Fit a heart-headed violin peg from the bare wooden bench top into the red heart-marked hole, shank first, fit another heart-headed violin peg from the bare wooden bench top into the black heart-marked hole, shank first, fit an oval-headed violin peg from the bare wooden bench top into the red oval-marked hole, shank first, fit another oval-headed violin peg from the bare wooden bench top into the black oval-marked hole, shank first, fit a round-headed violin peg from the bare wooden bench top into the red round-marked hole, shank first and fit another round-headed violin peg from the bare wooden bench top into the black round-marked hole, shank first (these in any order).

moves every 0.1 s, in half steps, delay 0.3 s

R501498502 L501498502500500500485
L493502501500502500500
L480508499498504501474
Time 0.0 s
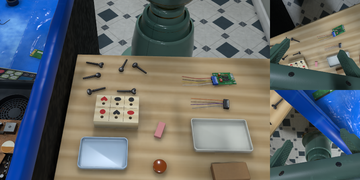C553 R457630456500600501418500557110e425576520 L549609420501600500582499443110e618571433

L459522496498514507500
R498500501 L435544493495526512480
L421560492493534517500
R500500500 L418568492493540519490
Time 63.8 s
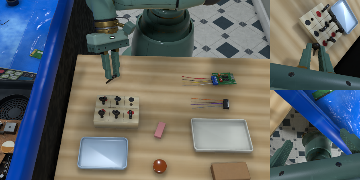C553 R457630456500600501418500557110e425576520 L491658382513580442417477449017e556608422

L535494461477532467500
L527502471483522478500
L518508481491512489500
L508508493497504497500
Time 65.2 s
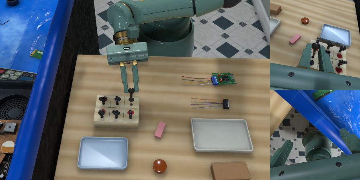C553 R457630456500600501418500557110e425576520 L504656368512553416401507490017e567608419

L503508500
hold
L500502500
L498502501
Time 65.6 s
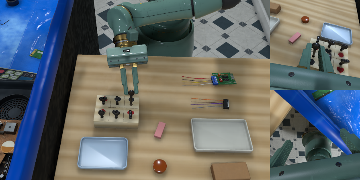C553 R457630456500600501418500557110e425576520 L504658368512552416401508490017e567609419

L501504502
L501504502
L501504502
L500504500
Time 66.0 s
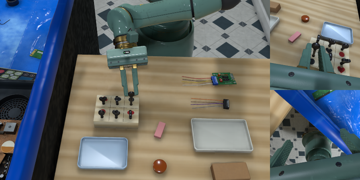C553 R457630456500600501418500557110e425576520 L504659368512552416401508490017e566610420

L500506500
L501510502
L500510503
L500510503
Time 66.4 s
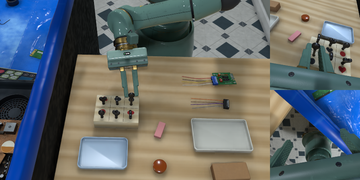C553 R457630456500600501418500557110e425576520 L504660368512552416401508490017e566610420

L501510502
L500510500
L500510500
L501508502
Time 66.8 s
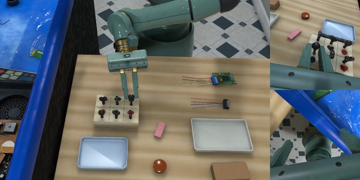C553 R457630456500600501418500557110e425576520 L504663368512552416401508490017e566612420

L501508502
L501506502
L500504500
L500504500
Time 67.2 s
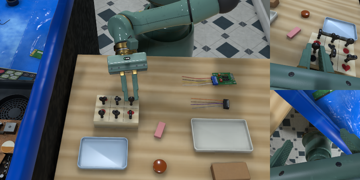C553 R457630456500600501418500557110e425576520 L504666368512552416401508490017e565613420

hold
L501500502
hold
hold
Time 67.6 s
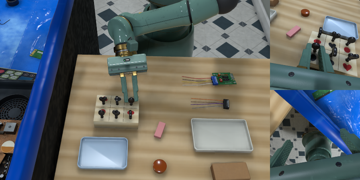C553 R457630456500600501418500557110e425576520 L504667368512552416401508490017e565614420

L501500502500500500510
L501500502500500500508
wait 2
L500494503
L498484507
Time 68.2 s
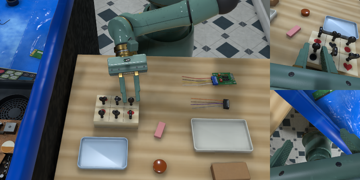C553 R457630456500600501418500557110e425576520 L504667368512552416401508490025e565614420

L498468515
L498442528
L496420535e509458495
L495410534500500500500e505450496
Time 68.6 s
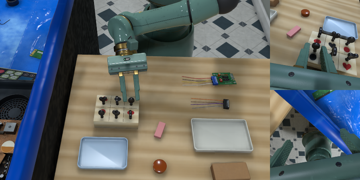C553 R457630456500600501418500557110e425576520 L504665368512552416401508491025e565613420

L497414530
L499436520
L499458511
L499474508
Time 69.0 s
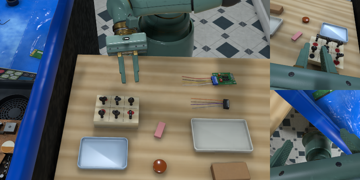C553 R457630456500600501418500557110e425576520 L503650375512552415401508491025e567605419

L500486506
hold
hold
hold
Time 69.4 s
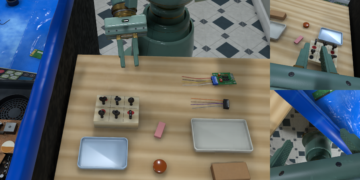C553 R457630456500600501418500557110e425576520 L502640378512552416401508491025e567600419

hold
hold
hold
hold
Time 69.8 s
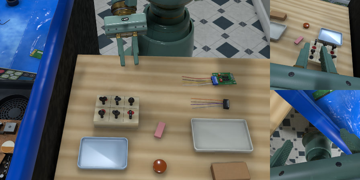C553 R457630456500600501418500557110e425576520 L502639378512552416401508491025e567600419

hold
hold
hold
hold
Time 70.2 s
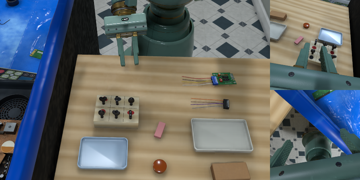C553 R457630456500600501418500557110e425576520 L502639378512552416401508491025e567600419

hold
hold
hold
hold
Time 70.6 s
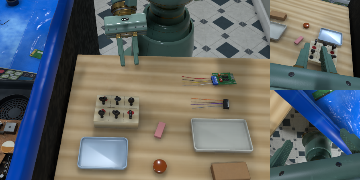C553 R457630456500600501418500557110e425576520 L502639378512552416401508491025e567600419

done
